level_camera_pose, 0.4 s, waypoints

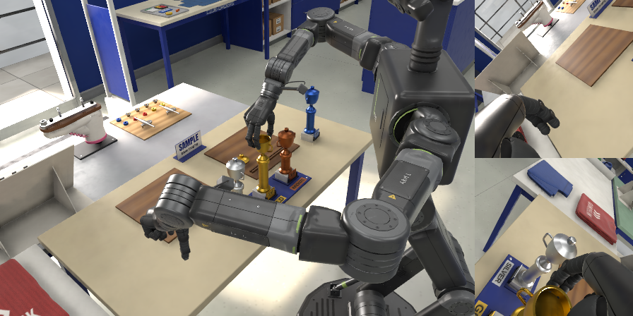R 40 690 1068, 0 100 0, -68 0 -73, 46, tips 15 16 124, 24 77 125, 6 77 125, -10 41 57, -22 41 51. L -167 629 593, 0 100 -1, 58 0 -82, 65, tips 15 -7 124, 24 -87 126, 6 -87 125, -10 -40 66, -21 -39 60. Base. Camera 926, -3 58 82, 100 6 0
R510672517500600500432500427046t500500500i500500500m500500500r500500500l500500500 L458657398500600499558500418065t500500500i500500500m500500500r500500500l500500500 B500500500

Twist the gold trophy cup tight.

R510673517500600501401500484031t503522496i498488498m500489497r499501499l501499501 L458658398500600499558499418065i500499500r500500499l501500499
